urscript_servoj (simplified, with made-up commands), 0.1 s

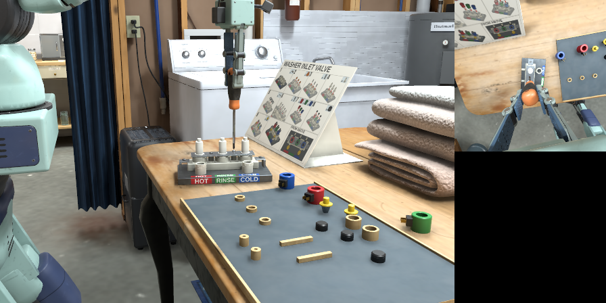R joints 11 69 87 84 112 -89 -115, 504 296 1008, 0 1 -100, 13 -99 -1, 32. Torso joints 374. Camera 160 -765 1112, 28 93 -25, 96 -29 0
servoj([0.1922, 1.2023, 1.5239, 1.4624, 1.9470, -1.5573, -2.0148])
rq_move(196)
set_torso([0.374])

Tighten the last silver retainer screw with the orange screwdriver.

rq_move(255)
